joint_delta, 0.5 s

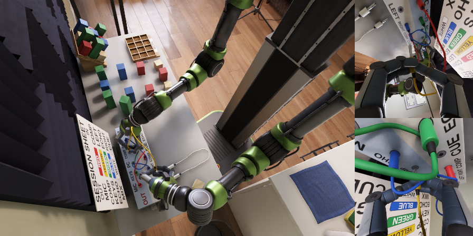R joints -7 4 91 -24 -47 -99, 637 -137 859, 47 38 -79, -64 77 0, 0, tips 0 -6 127, 12 1 126, -12 15 133. L joints -1 18 89 62 -71 156, 606 28 993, -11 -68 -73, 80 -49 34, 0, tips 0 9 129, 12 -1 127, -12 -13 131. Torso joints 673. Base. Camera 679 177 1747, -32 -32 -89, -80 60 7

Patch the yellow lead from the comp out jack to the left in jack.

R502503465489529516500t500514489i500493496m500479487 L500501498500500500500t500495498i500501500m500516488
